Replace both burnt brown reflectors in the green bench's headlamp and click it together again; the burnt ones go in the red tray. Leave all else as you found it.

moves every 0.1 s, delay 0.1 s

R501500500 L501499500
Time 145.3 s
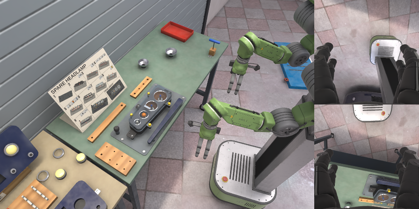C552 R607723461500600500470500404126t518426647i518574647m482574647r482426647e678688475 L560740381500600500530500596126t518574647i518426647m482426647r482574647e634698380

B503502500
B511506499
B523512498
B534518497
B543523496
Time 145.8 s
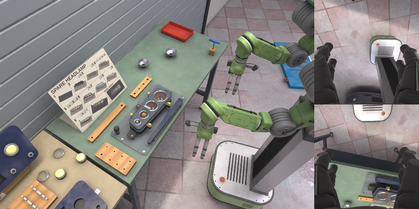C552 R602723461499600500470499405126t518426647i518574647m482574647r482426647e673688474 L554739380499600500530500595126t518574647i518426647m482426647r482574647e629698379

B550527495
B554529495
B555530495
B553529495
B549526496
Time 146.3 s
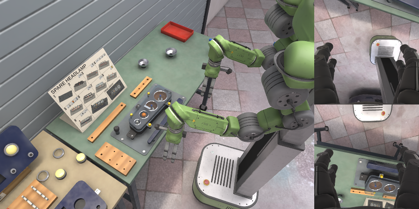C552 R569723456500600500468500405126t518426647i518574647m482574647r482426647e644688469 L520740376500600500532500595126t518574647i518426647m482426647r482574647e598698374

B543523496
B535519497
B526514497
B515507499
hold
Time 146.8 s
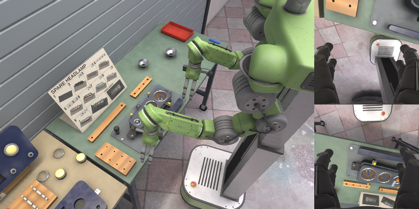C552 R548723453500600500467500406126t518426647i518574647m482574647r482426647e621688465 L498740373500600500533500594126t518574647i518426647m482426647r482574647e574698370

hold
hold
hold
hold
hold
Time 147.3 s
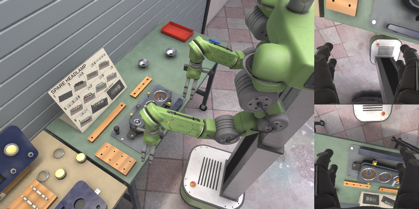C552 R549723453500600500467500406126t518426647i518574647m482574647r482426647e620688465 L499739374500600500533500594126t518574647i518426647m482426647r482574647e573698370

hold
hold
hold
hold
hold
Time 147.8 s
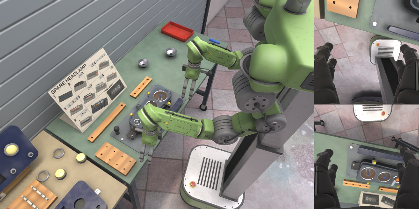C552 R548723453500600500467500406126t518426647i518574647m482574647r482426647e619688464 L498740374500600500533500594126t518574647i518426647m482426647r482574647e572698370

hold
hold
hold
hold
hold
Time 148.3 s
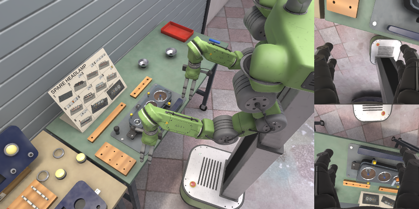C552 R548723453500600500467500406126t518426647i518574647m482574647r482426647e619688464 L498740374500600500533500594126t518574647i518426647m482426647r482574647e572698370

hold
hold
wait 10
R496501507500497500500t500505500i500495500m500495500r500505500 L500500509t500495500i500505500m500505500r500495500
R491503515500494500500 L500500520500501500500t500489500i500511500m500511500r500489500
R486506523500490500500t500504500r500504500 L499500533500502500500t500488500i500512500m500512500r500488500
